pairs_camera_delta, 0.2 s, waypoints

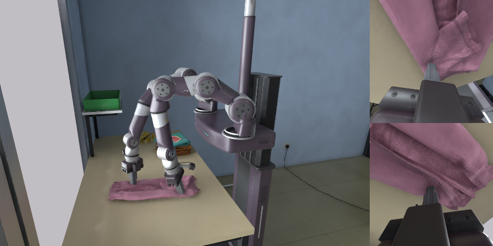R -258 296 1127, -3 96 29, -68 19 -71, 0. L -18 316 1050, 27 86 44, 28 -50 82, 0. Base. Camera 639, 0 -95 -30

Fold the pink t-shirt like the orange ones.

R: position x=-2 y=-14 z=-4 rotation rx=+0.5 ry=+2.4 rz=+0.2 | L: position x=-5 y=-14 z=-11 rotation rx=-0.2 ry=+2.0 rz=+1.4 | base forward=+0 left=+0 turn_left=+0.0
